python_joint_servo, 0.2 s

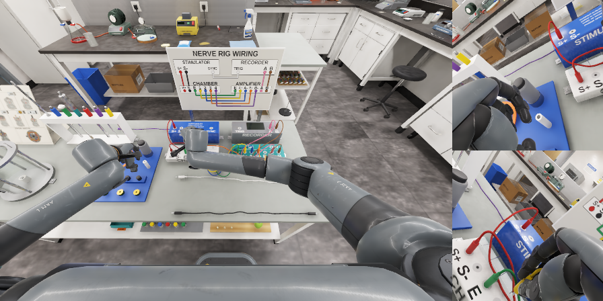R joints 55 12 -74 79 11 -57 65, 598 168 107, 20 4 -98, 87 45 20, 0, tips 15 44 123, 25 61 126, 6 52 122, -14 43 56. L joints -14 69 -12 132 25 -68 66, 467 355 142, -1 -1 -100, -94 -33 1, 9, tips 17 -28 108, 26 -64 109, 6 -43 75, -13 -40 66. Torso joints 715. Base. Head 0 52. Camera 125 1 663, 62 0 -79, 0 -100 0
right.servo_j([0.954, 0.213, -1.298, 1.372, 0.186, -0.987, 1.133])
right.gripper.move(0.000)
right.move_thumb(0.015, 0.044, 0.123)
right.move_index(0.025, 0.061, 0.126)
right.move_middle(0.006, 0.052, 0.122)
right.move_ring(-0.014, 0.043, 0.056)
left.servo_j([-0.236, 1.203, -0.212, 2.296, 0.443, -1.179, 1.151])
left.gripper.move(0.009)
left.move_thumb(0.017, -0.028, 0.108)
left.move_index(0.026, -0.064, 0.109)
left.move_middle(0.006, -0.043, 0.075)
left.move_ring(-0.013, -0.040, 0.066)
torso.move(0.715)
base.move(0.000, 0.000, 0.000)
head.move(0.000, 0.907)

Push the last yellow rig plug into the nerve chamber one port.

right.servo_j([0.929, 0.191, -1.317, 1.315, 0.151, -0.938, 1.150])
right.move_thumb(0.020, 0.072, 0.109)
right.move_index(0.023, 0.041, 0.118)
right.move_middle(0.006, 0.044, 0.118)
right.move_ring(-0.013, 0.042, 0.056)
left.servo_j([-0.239, 1.200, -0.213, 2.295, 0.431, -1.179, 1.158])
left.move_ring(-0.013, -0.040, 0.067)
